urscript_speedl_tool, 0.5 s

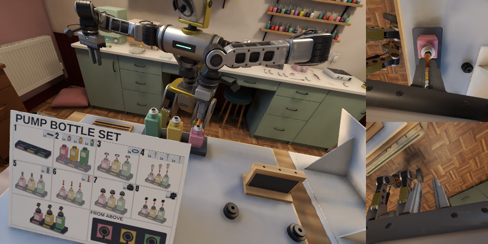R -381 309 798, 0 100 0, -89 0 46, 23. L 106 346 491, 0 100 0, -39 0 -92, 7. Base. Camera 533, 7 62 78, 99 -11 0

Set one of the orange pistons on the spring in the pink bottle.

speedl(in_tool([0.000, 0.000, 0.000, 0.00, 0.00, 0.00]), a=5) # right
rq_move(201) # right
speedl(in_tool([0.001, 0.002, 0.015, 0.00, 0.00, 0.00]), a=5) # left
rq_move(243) # left
set_base([0.000, 0.000, 0.000])
